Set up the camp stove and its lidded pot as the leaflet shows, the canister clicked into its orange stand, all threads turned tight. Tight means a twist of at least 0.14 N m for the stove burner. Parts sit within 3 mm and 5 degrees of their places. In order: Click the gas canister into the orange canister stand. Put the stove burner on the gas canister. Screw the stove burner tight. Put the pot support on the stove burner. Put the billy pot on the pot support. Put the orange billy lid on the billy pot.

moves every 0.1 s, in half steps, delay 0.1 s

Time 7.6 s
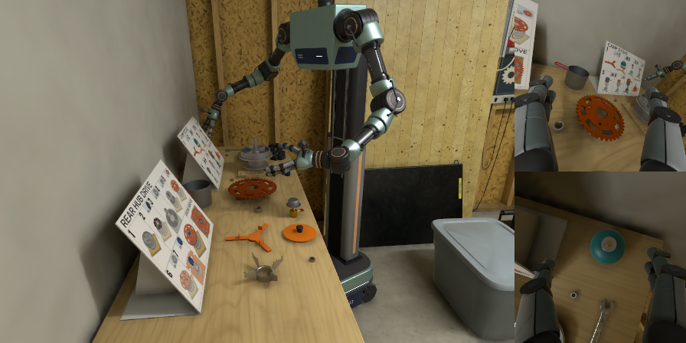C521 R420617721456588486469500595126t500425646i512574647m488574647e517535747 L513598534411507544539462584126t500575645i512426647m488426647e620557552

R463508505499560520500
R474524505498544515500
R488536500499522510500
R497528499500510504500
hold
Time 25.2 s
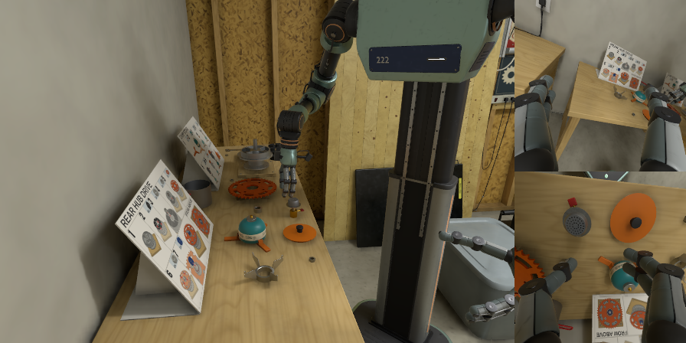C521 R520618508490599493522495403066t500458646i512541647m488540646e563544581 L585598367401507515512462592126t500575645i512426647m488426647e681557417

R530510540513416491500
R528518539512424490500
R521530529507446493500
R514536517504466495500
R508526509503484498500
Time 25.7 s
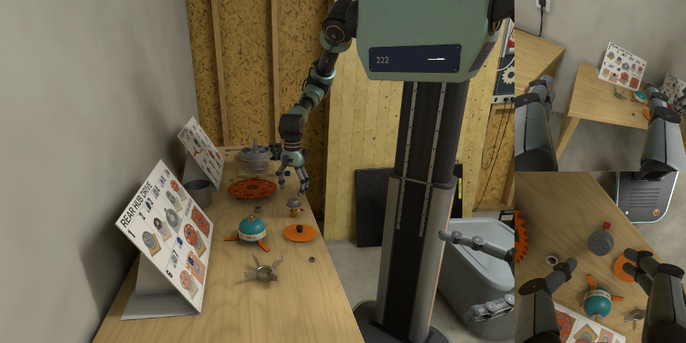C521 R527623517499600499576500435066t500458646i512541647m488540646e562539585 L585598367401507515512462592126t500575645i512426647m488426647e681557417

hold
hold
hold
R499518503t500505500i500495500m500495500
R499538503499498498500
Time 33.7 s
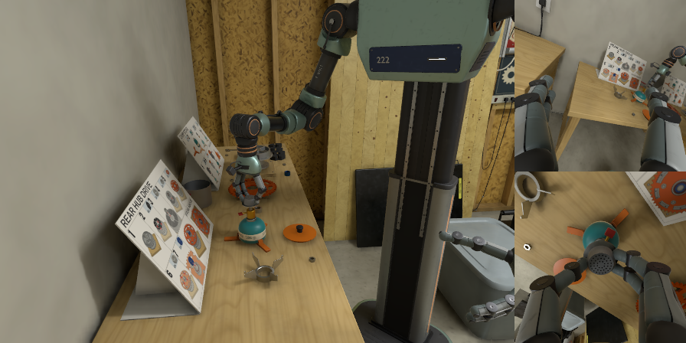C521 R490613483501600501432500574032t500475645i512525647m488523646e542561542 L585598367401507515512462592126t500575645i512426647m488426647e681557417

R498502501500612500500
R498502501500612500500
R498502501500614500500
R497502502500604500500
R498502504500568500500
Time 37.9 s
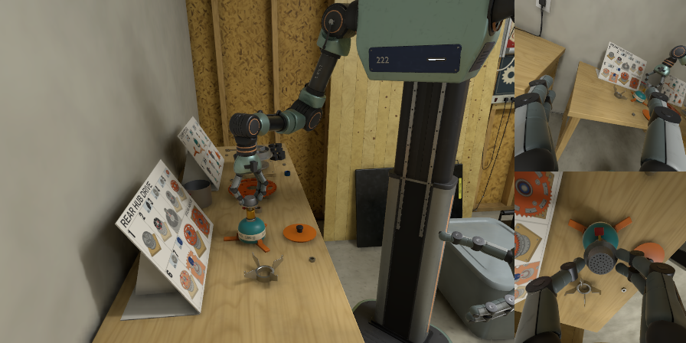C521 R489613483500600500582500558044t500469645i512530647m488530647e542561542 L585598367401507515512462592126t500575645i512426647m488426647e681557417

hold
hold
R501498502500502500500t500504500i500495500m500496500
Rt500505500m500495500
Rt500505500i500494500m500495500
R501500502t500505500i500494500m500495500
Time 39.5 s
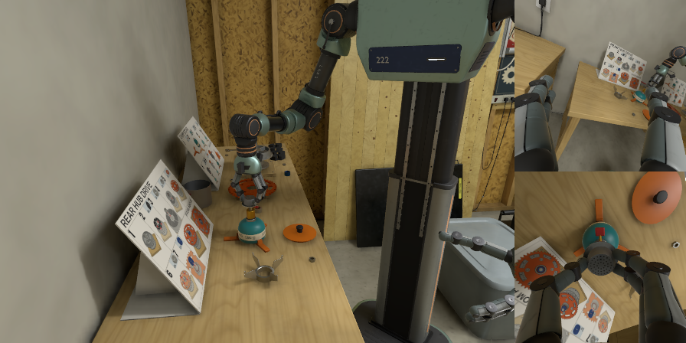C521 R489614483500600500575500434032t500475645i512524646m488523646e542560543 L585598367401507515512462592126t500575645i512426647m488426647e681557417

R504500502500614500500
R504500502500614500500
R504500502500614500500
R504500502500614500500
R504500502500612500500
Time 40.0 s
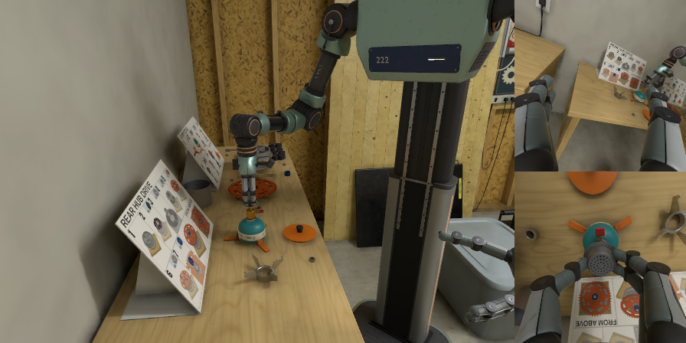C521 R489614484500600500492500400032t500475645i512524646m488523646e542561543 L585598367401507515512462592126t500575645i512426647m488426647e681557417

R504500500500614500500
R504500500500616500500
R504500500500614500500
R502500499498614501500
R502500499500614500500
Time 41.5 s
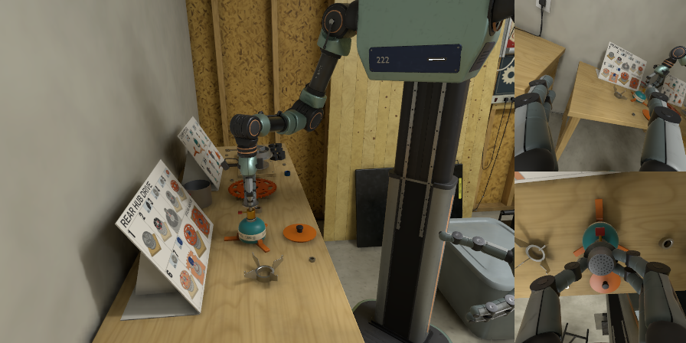C521 R489614483500600500508500600032t500475645i512524646m488524646e542561542 L585598367401507515512462592126t500575645i512426647m488426647e681557417

R498500501500568500500
R498500501500524500500
hold
hold
R499498503t500506498i500494499m500495499
R499496503t500499500i500499500m500499500
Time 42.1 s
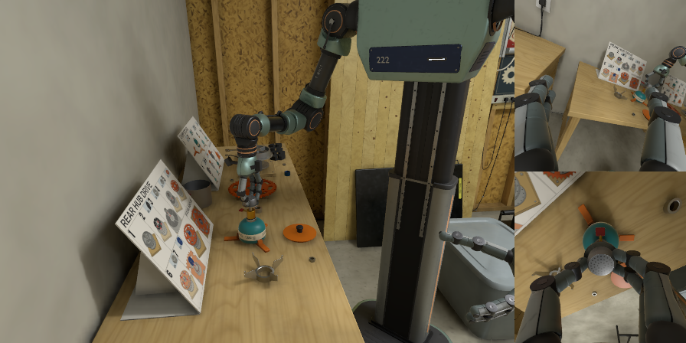C521 R489614483500600500546500589032t500475645i512524646m488524646e542561542 L585598367401507515512462592126t500575645i512426647m488426647e681557417

R500494500t500499500i500501500m500501500
R501494502500492500500t500498500i500503500m500503500
R501494502500454500500t500497500i500504500m500504500
R502496503500412500500i500503500m500504500
R503498501498392501500
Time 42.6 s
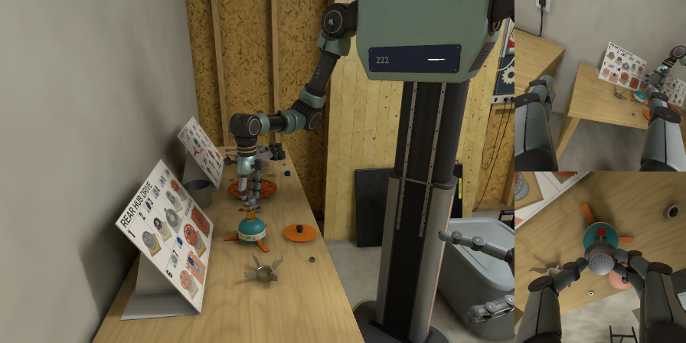C521 R489613483500600500533500594038t500472645i512527647m488527647e542561542 L585598367401507515512462592126t500575645i512426647m488426647e681557417

R504500502500390500500t500498500
R502500503500386500500
R501498502500386500500
R502498503500386500500
R504498502500388500500
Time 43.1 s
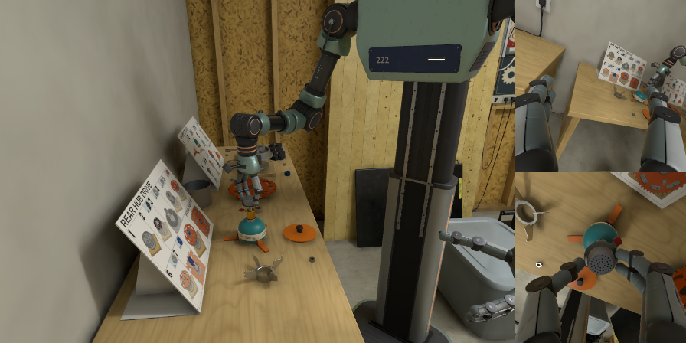C521 R489613483500600500437500578043t500469645i512529647m488530647e542561542 L585598367401507515512462592126t500575645i512426647m488426647e681557417

R502498503500386500500
R501498502500386500500
R499498503500386500500
R499498503499388498500
R500498504499386498500
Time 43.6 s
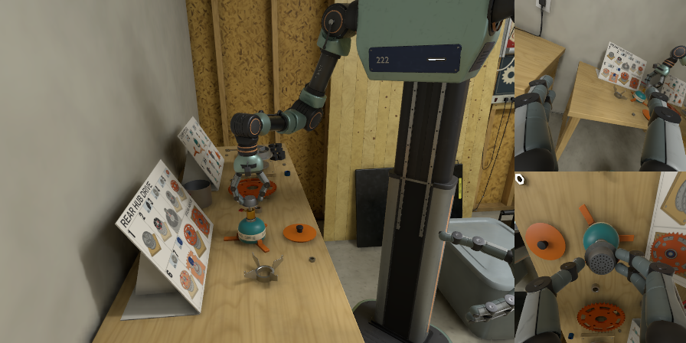C521 R490613483500600500401500485043t500469645i512529647m488530647e542561542 L585598367401507515512462592126t500575645i512426647m488426647e681557417

R500498504500386500500
R501500502500386500500
R501500502500388500500
R501498502500386500500
R499498503500386500500
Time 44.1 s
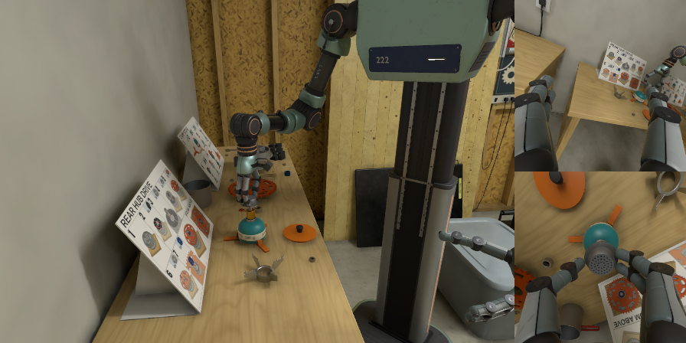C521 R489613483500600500463500407043t500469645i512529647m488530647e542560543 L585598367401507515512462592126t500575645i512426647m488426647e681557417

R498498501500384500500
R498498501500388500500
R500498500500386500500
R501498502500386500500
R501500502500388500500
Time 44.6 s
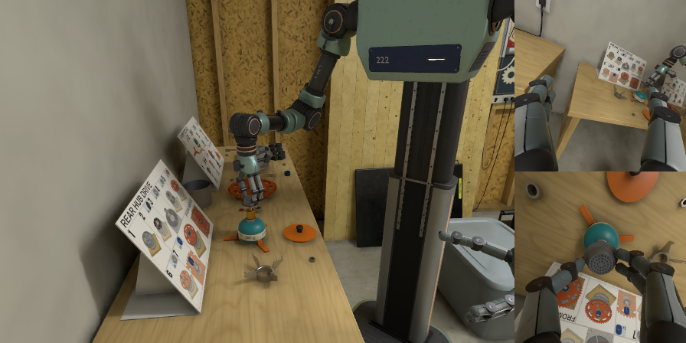C521 R489613483500600500563500422043t500469645i512529647m488530647e542560542 L585598367401507515512462592126t500575645i512426647m488426647e681557417

R500500500500388500500
R500498500500386500500
R500498500500388500500
R503498501500388500500
R503498501500392500500
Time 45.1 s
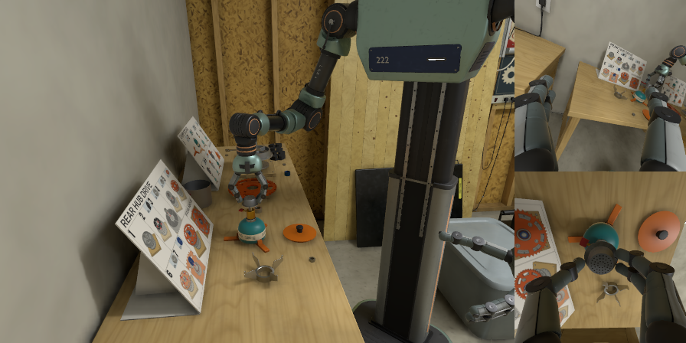C521 R489613483500600500597500525043t500469645i512529647m488530647e542561542 L585598367401507515512462592126t500575645i512426647m488426647e681557417

R503498501500434500500
hold
R501500502500496500500
hold
R501498502
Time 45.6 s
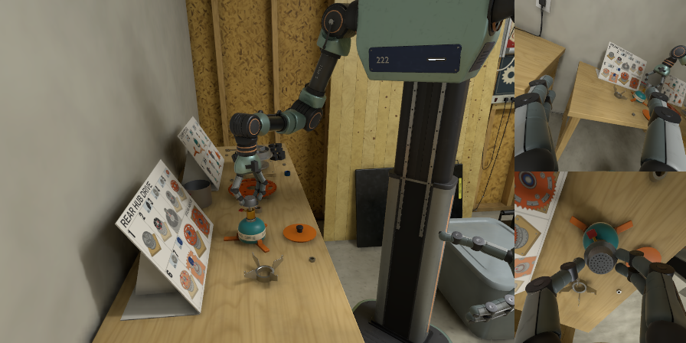C521 R489613483500600501579500561043t500469645i512529647m488530647e542561542 L585598367401507515512462592126t500575645i512426647m488426647e681557417

Rt500504500i500495500m500495500
Rt500505500i500494500
R501498502500502500500t500505500m500495500
Rt500505500i500498500m500495500
R501500502t500499500m500494500
R501502502t500504499i500495499m500496499
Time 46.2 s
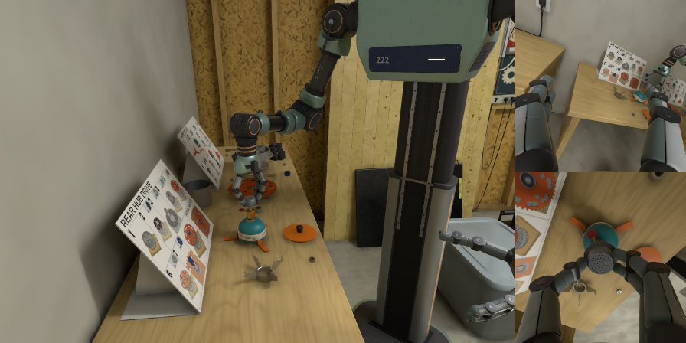C521 R489613483500600501580500560035t500473646i512526647m488525647e542561542 L585598367401507515512462592126t500575645i512426647m488426647e681557417

R501504502498508501500t500509497i500491497m500493497
R499504503498546501500t500514496i500489497m500491497
R499502503500588500500m500491497
R499502503500610500500
R499502503500614500500
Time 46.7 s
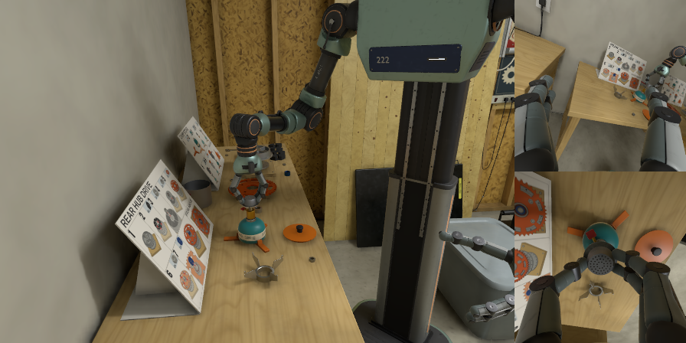C521 R489613483500600500599500511032t500475645i512524646m488524646e542561542 L585598367401507515512462592126t500575645i512426647m488426647e681557417

R500502504500614500500
R500502504500616500500
R502502503500616500500
R502502503500614500500
R502502503500614500500
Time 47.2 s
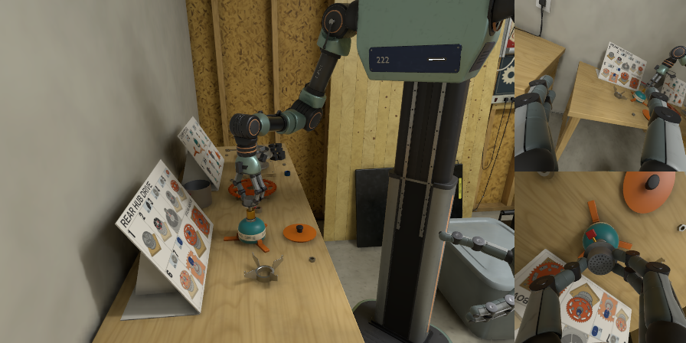C521 R489613483500600501568500427032t500474645i512524646m488523646e542561542 L585598367401507515512462592126t500575645i512426647m488426647e681557417

R502502503500616500500
R502502503500612500500
R504502502500614500500
R504502502500616500500
R504502502500614500500
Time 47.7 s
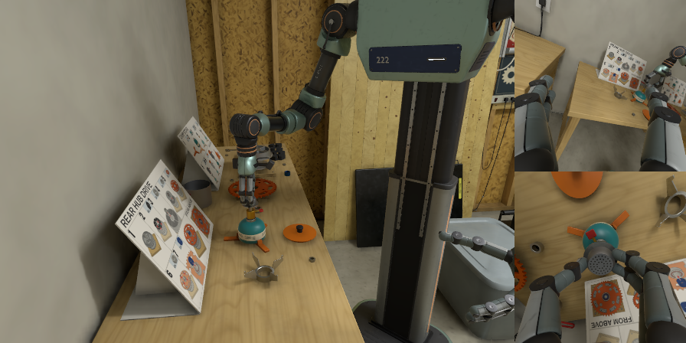C521 R489613483500600501470501404032t500474645i512524646m488523646e542561542 L585598367401507515512462592126t500575645i512426647m488426647e681557417

R504502502500614500500
R504502502500614500500
R503502501500614500500
R503502501500616500500
R503502501500616500500
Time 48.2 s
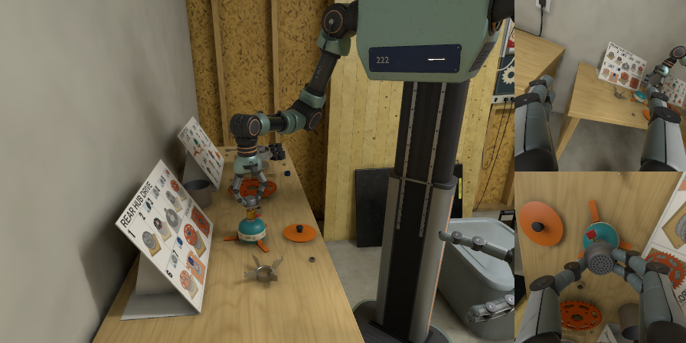C521 R489614483500600500401500487032t500475645i512524646m488524646e542561542 L585598367401507515512462592126t500575645i512426647m488426647e681557417

R503502501498616501500
R503502501500614500500
R502502499500614500500
R502502499500614500500
R502502499500616500500
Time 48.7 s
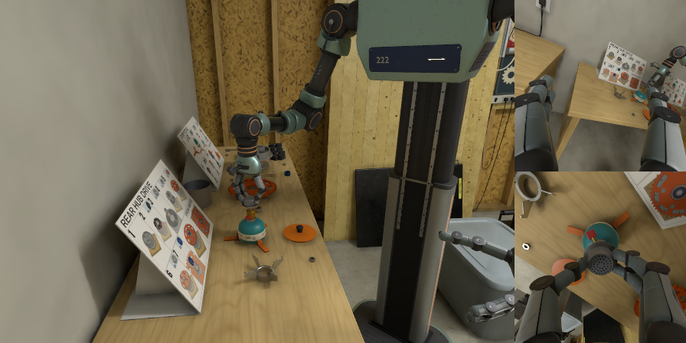C521 R489614483500600500439500579032t500475645i512524647m488524646e542561542 L585598367401507515512462592126t500575645i512426647m488426647e681557417

R500502500500614500500
R500502500500614500500
R500502500500614500500
R501502502500608500500
R501502502500570500500
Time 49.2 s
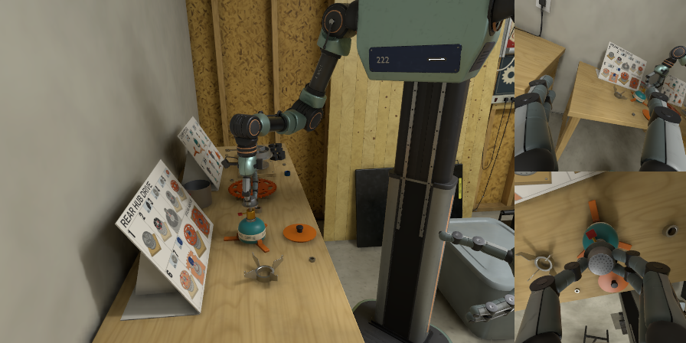C521 R489614483500600500527500596032t500475645i512524647m488524646e542561542 L585598367401507515512462592126t500575645i512426647m488426647e681557417

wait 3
Rt500506498i500495499m500495499
R501500502t500501500i500499500m500499500
Rt500498500i500501500m500502500
R501498502498494501500t500497500i500503500m500503500
R501498502498456501500t500496500i500504500m500504500
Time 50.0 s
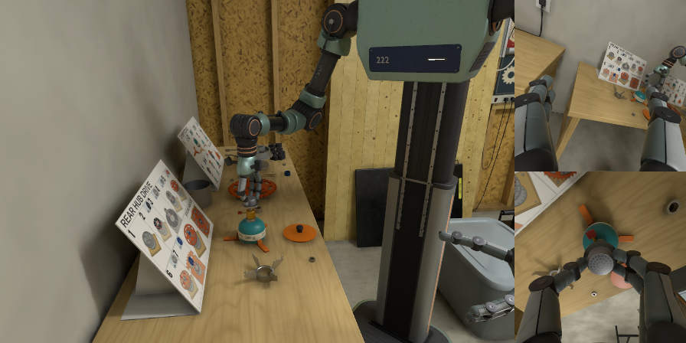C521 R489614483500600500545500589036t500473645i512526647m488525647e542561542 L585598367401507515512462592126t500575645i512426647m488426647e681557417

R503498501500412500500
R503498501500392500500i500503500
R503498501500390500500m500502500
R502498503500386500500
R502498503500388500500
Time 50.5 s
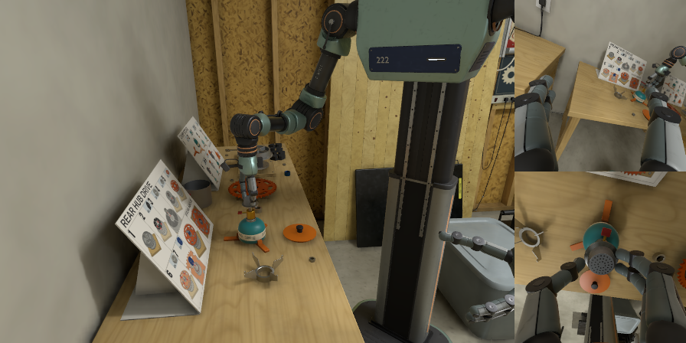C521 R490613483500600500454500589043t500470645i512530647m488529647e542561542 L585598367401507515512462592126t500575645i512426647m488426647e681557417

R502498503500388500500t500499500
R501498502500388500500
R501500502500386500500
R501500502500388500500
R502498503500388500500
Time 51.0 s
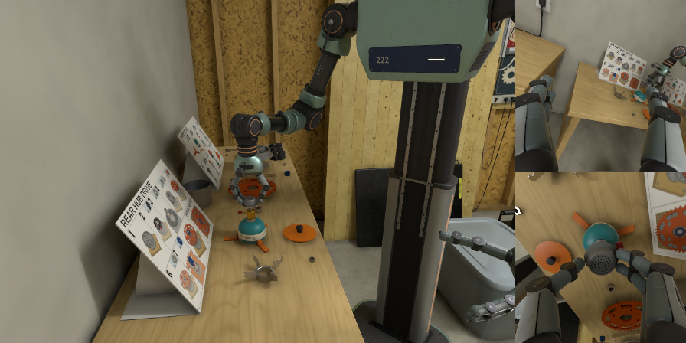C521 R490614483500600500401500517044t500469645i512530647m488530647e542561542 L585598367401507515512462592126t500575645i512426647m488426647e681557417

R500498504500384500500
R500498504500386500500
R499498503500386500500
R499498503500388500500
R499498503500388500500
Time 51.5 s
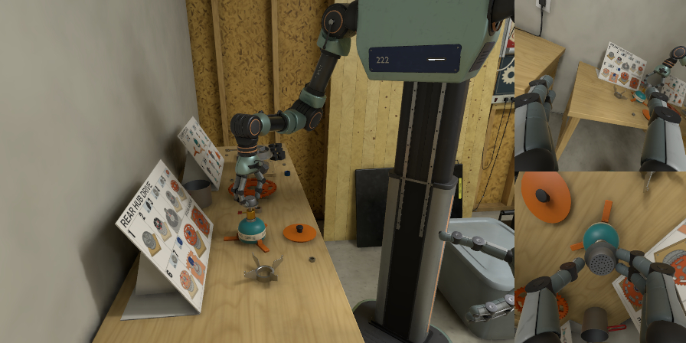C521 R490613483500600500436500423044t500469645i512530647m488530647e542561543 L585598367401507515512462592126t500575645i512426647m488426647e681557417

R499500503500386500500
R499500503500386500500
R500498500500388500500
R500498500500386500500
R500498500500386500500
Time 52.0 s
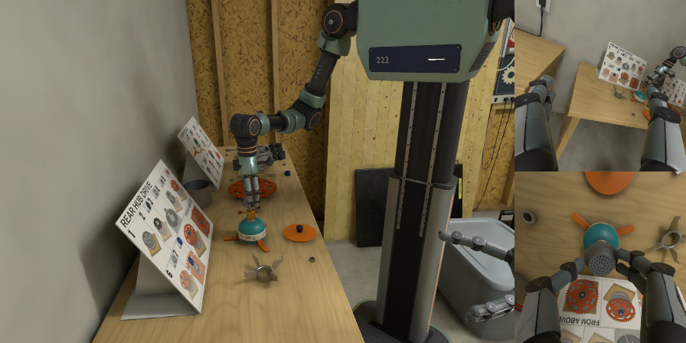C521 R489614483500600500534500406044t500469645i512530647m488530647e542560543 L585598367401507515512462592126t500575645i512426647m488426647e681557417

R501498502500386500500
R501498502500386500500
R500498500500388500500
R500498500500388500500
R500500500500386500500
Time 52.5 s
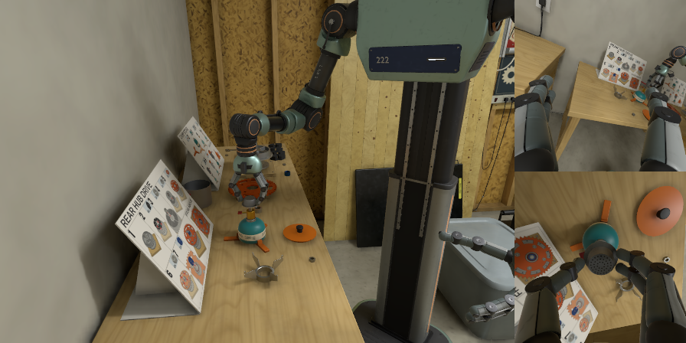C521 R489613483500600500600500494044t500469645i512530647m488530647e542561542 L585598367401507515512462592126t500575645i512426647m488426647e681557417

R501500502500390500500
R503498501498396501500
R503498501498434501500
R501498502500474500500
hold
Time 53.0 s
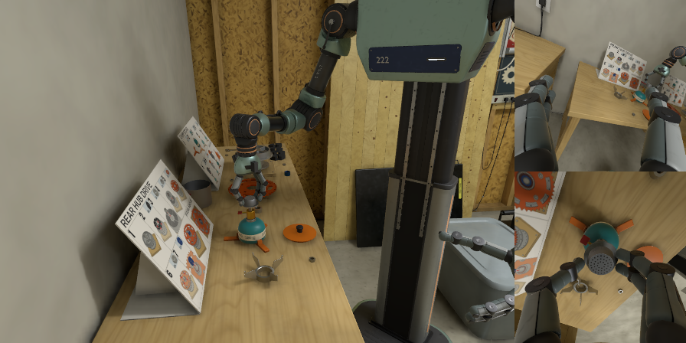C521 R489614483500600500580500560044t500469645i512530647m488530647e542561542 L585598367401507515512462592126t500575645i512426647m488426647e681557417

hold
Rt500504500i500495500m500496500
Rt500505500m500495500
Ri500495500m500495500
Rt500505500i500495500m500495500
R501500502t500505500i500498500m500495500
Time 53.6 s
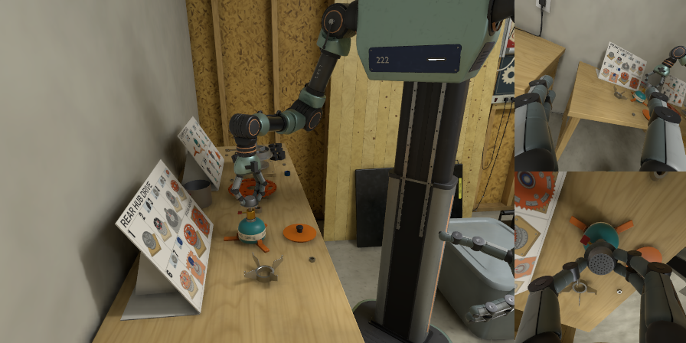C521 R489613483500600500580500560036t500473645i512526647m488526647e542561542 L585598367401507515512462592126t500575645i512426647m488426647e681557417

R501504502500508500500t500503499i500497499m500498499
R501504502500548500500t500507498i500493498m500494498
R502502503500588500500t500512496i500490497m500491497
R500500504500608500500i500490497
R500500504500614500500t500513496i500490497m500491498
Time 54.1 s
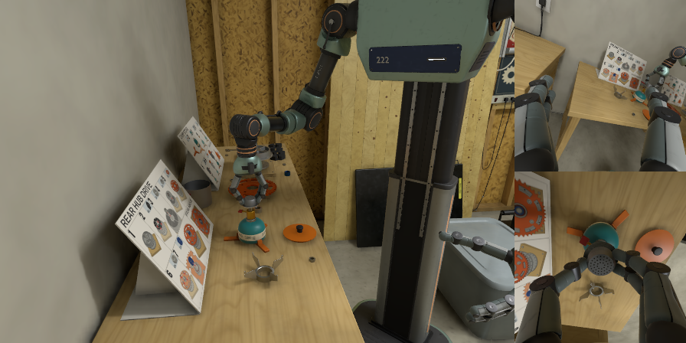C521 R489614483500600500598500521033t500475645i512524646m488524646e542561542 L585598367401507515512462592126t500575645i512426647m488426647e681557417

R502500503500614500500
R502500503500614500500
R502500503500612500500m500491498
R502500503500614500500
R502500503500612500500
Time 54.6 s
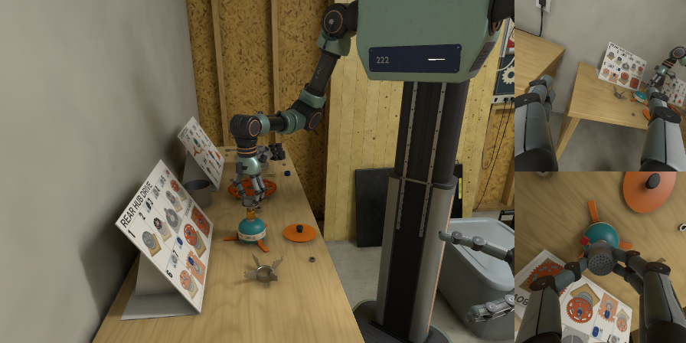C521 R489614483500600500559500419032t500475645i512524646m488524646e542561542 L585598367401507515512462592126t500575645i512426647m488426647e681557417

R502500503500612500500
R504500502500614500500
R504500502500614500500
R504500502500612500500
R503500501500612500500
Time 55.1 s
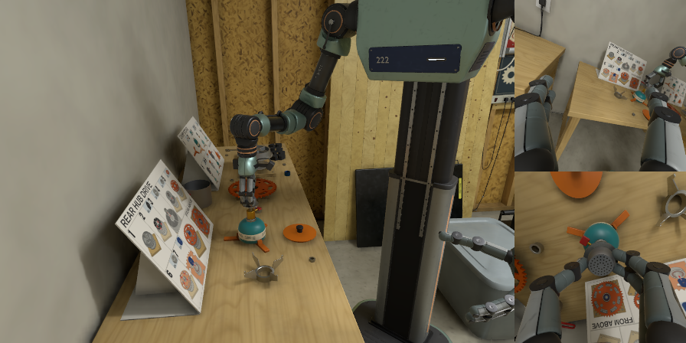C521 R489614483500600500470500404032t500475645i512524646m488524646e542561542 L585598367401507515512462592126t500575645i512426647m488426647e681557417

R503500501500614500500
R503500501500614500500
R503500501500614500500
R503500501500612500500
R502500499500614500500
